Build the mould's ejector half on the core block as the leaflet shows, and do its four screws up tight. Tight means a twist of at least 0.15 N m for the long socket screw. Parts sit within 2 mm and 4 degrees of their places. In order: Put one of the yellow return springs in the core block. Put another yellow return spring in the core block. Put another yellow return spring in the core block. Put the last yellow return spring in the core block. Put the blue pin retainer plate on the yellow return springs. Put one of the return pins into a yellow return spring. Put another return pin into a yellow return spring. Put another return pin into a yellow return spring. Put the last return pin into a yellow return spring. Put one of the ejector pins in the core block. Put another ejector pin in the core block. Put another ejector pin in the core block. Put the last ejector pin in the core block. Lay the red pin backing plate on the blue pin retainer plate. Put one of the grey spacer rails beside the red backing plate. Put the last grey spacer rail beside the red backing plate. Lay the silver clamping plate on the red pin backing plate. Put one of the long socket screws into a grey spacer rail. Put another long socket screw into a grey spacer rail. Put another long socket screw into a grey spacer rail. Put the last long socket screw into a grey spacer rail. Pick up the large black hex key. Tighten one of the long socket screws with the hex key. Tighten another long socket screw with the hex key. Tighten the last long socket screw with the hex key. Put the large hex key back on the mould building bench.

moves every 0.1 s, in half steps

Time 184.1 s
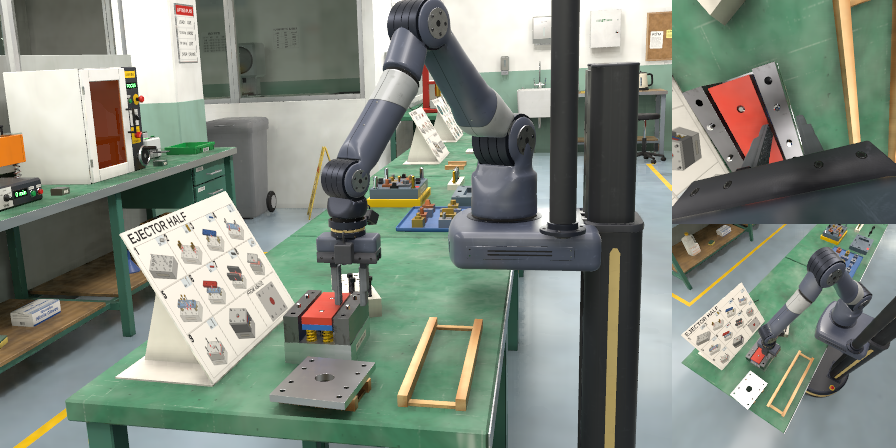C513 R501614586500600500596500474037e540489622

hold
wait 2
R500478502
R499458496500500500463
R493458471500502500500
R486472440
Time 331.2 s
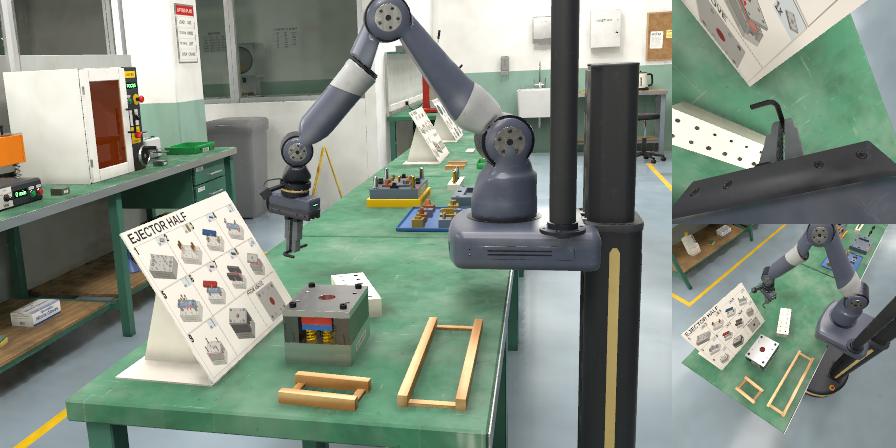C513 R470607670490599507418487556006e528483667

R427534566489514486500
R424538561494514491500
R420542554497514495500
R416548544497514497500
R420554527498510499500
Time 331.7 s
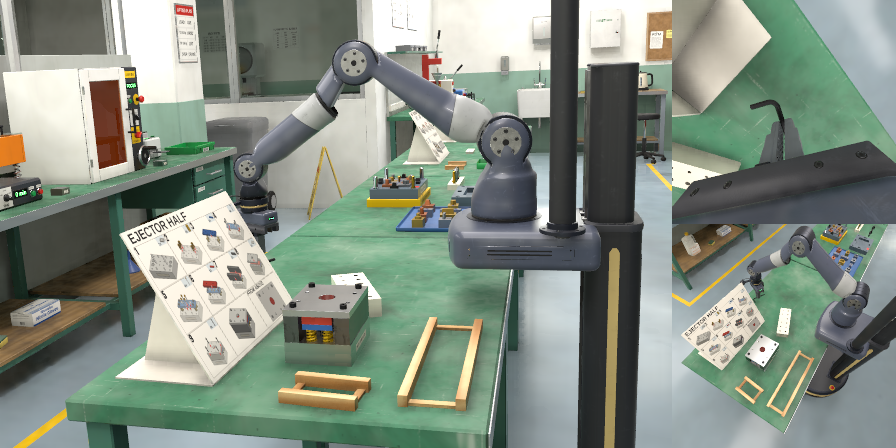C513 R445620686500600500426500568006e511505678

R428562498
R446562482500502502500
R474554486
R495540495
R500524500
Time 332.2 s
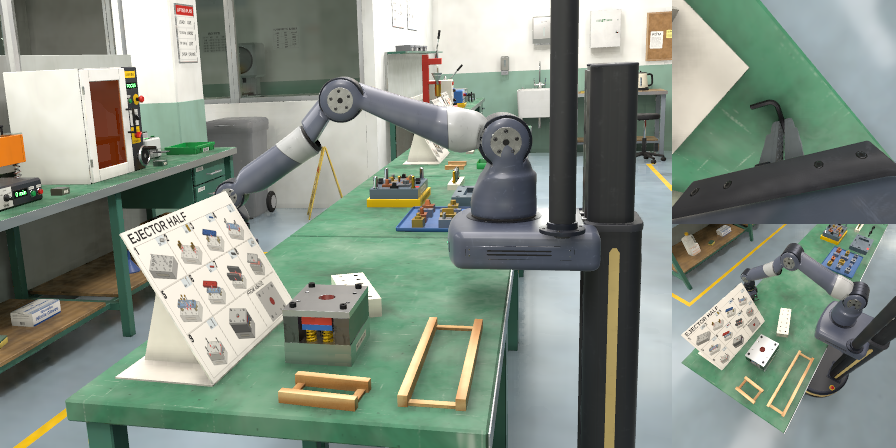C513 R436635684500600500427500569006e503524678

R500510500
R502502500
hold
hold
R502500500500500500514
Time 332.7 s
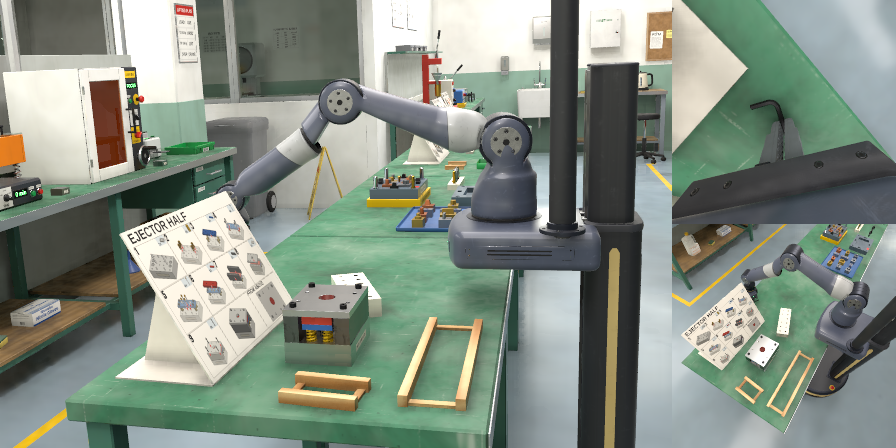C513 R436635684500600500427500569006e502526677

R502500500500500500512
hold
hold
R502486501
R503464503
